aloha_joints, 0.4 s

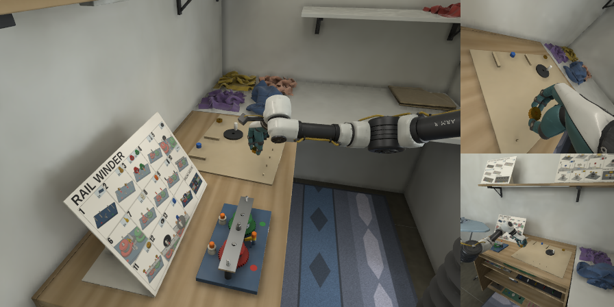R joints 16 52 77 14 -86 74, 406 -676 98, 0 -1 -100, 9 -100 1, 22, tips 15 29 124, 24 65 125, 6 66 125, -9 40 58, -21 40 53. Torso joints 345. Base. Camera 684 162 642, -18 -82 -54, -98 21 0
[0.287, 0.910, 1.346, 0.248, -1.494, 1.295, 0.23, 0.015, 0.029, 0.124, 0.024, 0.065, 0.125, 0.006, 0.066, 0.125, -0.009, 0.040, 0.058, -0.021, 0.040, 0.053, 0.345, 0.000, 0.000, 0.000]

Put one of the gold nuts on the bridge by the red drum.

[0.295, 0.935, 1.373, 0.274, -1.531, 1.290, 0.07, 0.017, 0.047, 0.119, 0.023, 0.055, 0.122, 0.006, 0.057, 0.122, -0.010, 0.042, 0.056, -0.021, 0.041, 0.051, 0.345, 0.000, 0.000, 0.000]
